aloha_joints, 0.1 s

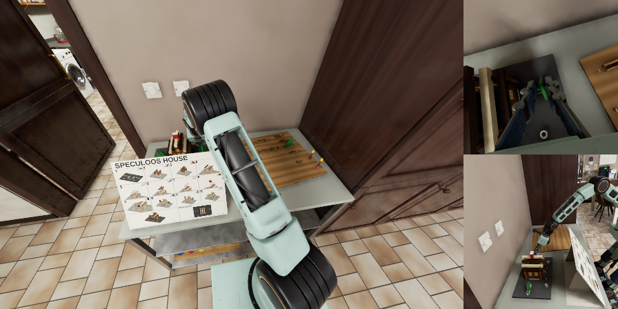R joints -25 49 -9 82 -11 21 29, 724 191 101, 52 0 -85, 2 -100 1, 21. Torso joints 354. Base. Camera 1 122 693, 71 -11 -70, -16 -99 0
[-0.441, 0.854, -0.162, 1.427, -0.198, 0.361, 0.514, 0.15, 0.354, 0.000, 0.000, 0.000]

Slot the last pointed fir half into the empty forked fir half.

[-0.449, 0.824, -0.167, 1.456, -0.199, 0.362, 0.516, 0.15, 0.354, 0.000, 0.000, 0.000]
